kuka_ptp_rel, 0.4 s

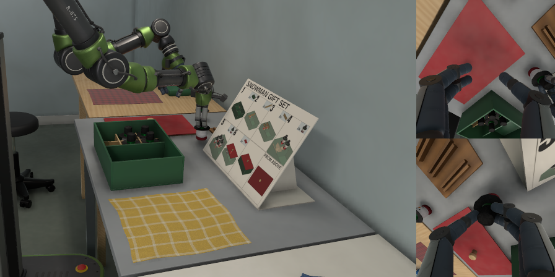R joints -30 27 60 46 -50 119, 593 174 87, 8 25 -97, -29 -92 -26, 20, tips 0 -19 145, 12 17 146, -12 20 146. L joints 23 1 110 35 -91 125, 486 323 152, -1 0 -100, 77 -64 0, 45, tips 0 31 145, 12 -30 146, -12 -30 147. Torso joints 697. Base. Camera 324 -1352 636, 18 91 -37, 98 -16 8

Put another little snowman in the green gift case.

R: PTP_REL {A1 -0.45, A2 -9.00, A3 23.37, A4 1.97, A5 -19.78, A6 0.03}
R: GRIP(4.8)
R: SET_thumb({thumb_x 0.0, thumb_y 1.3, thumb_z -0.7})
R: SET_middle({middle_x 0.0, middle_y -1.6, middle_z -0.2})
L: GRIP(44.9)
